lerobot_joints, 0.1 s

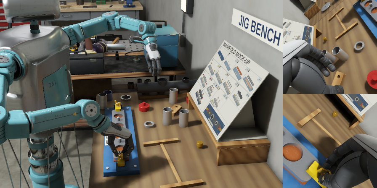R joints 77 62 -81 114 59 -53 33, 505 -238 67, 0 0 -100, 90 43 0, 8, tips 15 34 124, 21 56 125, 4 58 125. L joints 113 65 -103 103 108 -54 -19, 508 264 190, 1 0 -100, -61 79 -1, 31, tips 15 -24 124, 21 -70 125, 4 -70 125. Torso joints 306. Base. Camera 809 -1063 713, -24 87 -43, 97 26 -1
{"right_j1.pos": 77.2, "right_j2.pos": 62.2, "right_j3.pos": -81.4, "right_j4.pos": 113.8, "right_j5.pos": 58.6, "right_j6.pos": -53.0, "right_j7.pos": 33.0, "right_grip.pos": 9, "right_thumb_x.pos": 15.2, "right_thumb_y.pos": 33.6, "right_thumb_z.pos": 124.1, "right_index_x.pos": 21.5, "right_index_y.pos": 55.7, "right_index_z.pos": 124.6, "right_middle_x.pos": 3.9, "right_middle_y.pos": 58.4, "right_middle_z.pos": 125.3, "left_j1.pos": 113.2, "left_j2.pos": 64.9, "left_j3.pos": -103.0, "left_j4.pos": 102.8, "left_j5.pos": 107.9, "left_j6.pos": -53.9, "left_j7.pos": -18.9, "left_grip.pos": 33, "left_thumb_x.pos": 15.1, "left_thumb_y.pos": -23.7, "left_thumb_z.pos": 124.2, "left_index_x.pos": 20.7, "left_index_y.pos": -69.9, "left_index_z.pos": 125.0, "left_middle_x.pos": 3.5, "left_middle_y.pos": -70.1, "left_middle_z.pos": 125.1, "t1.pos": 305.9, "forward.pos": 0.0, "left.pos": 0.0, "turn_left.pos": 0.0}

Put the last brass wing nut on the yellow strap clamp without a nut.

{"right_j1.pos": 76.1, "right_j2.pos": 61.2, "right_j3.pos": -80.6, "right_j4.pos": 115.6, "right_j5.pos": 52.1, "right_j6.pos": -57.5, "right_j7.pos": 44.2, "right_grip.pos": 0, "right_thumb_x.pos": 14.2, "right_thumb_y.pos": 44.6, "right_thumb_z.pos": 120.1, "right_index_x.pos": 21.1, "right_index_y.pos": 52.3, "right_index_z.pos": 123.5, "right_middle_x.pos": 4.9, "right_middle_y.pos": 50.4, "right_middle_z.pos": 121.3, "left_j1.pos": 113.2, "left_j2.pos": 64.9, "left_j3.pos": -103.0, "left_j4.pos": 102.8, "left_j5.pos": 107.9, "left_j6.pos": -53.9, "left_j7.pos": -18.9, "left_grip.pos": 33, "left_thumb_x.pos": 15.7, "left_thumb_y.pos": -24.0, "left_thumb_z.pos": 124.2, "left_index_x.pos": 20.7, "left_index_y.pos": -69.8, "left_index_z.pos": 125.0, "left_middle_x.pos": 3.6, "left_middle_y.pos": -70.2, "left_middle_z.pos": 125.1, "t1.pos": 305.9, "forward.pos": 0.0, "left.pos": 0.1, "turn_left.pos": 0.0}
